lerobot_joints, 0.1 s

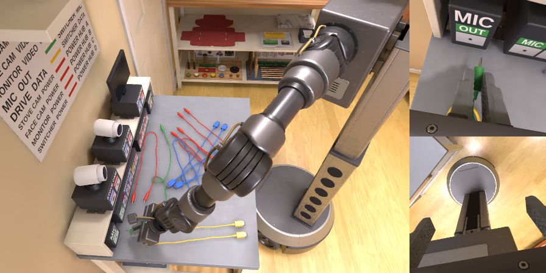R joints 142 23 -80 130 -74 55 -150, 293 -119 512, 0 0 -100, 0 -100 0, 110. L joints 53 91 -120 80 15 -10 -63, 327 803 47, 58 36 -74, 53 -85 0, 11. Torso joints 885. Base. Camera -53 916 924, 39 -50 -78, -80 -60 -1
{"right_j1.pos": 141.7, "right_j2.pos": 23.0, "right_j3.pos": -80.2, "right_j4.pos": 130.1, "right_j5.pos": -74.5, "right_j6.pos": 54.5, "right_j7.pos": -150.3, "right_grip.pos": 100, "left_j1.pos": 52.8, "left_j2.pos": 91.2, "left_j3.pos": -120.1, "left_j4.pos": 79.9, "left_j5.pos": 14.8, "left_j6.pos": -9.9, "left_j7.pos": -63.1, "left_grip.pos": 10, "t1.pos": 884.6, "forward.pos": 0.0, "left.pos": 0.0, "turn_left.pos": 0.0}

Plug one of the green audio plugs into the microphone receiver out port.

{"right_j1.pos": 141.7, "right_j2.pos": 23.1, "right_j3.pos": -80.2, "right_j4.pos": 130.2, "right_j5.pos": -74.4, "right_j6.pos": 54.6, "right_j7.pos": -150.3, "right_grip.pos": 100, "left_j1.pos": 51.4, "left_j2.pos": 88.2, "left_j3.pos": -120.5, "left_j4.pos": 73.5, "left_j5.pos": 15.2, "left_j6.pos": -7.7, "left_j7.pos": -59.4, "left_grip.pos": 0, "t1.pos": 884.7, "forward.pos": 0.1, "left.pos": 0.0, "turn_left.pos": 0.0}
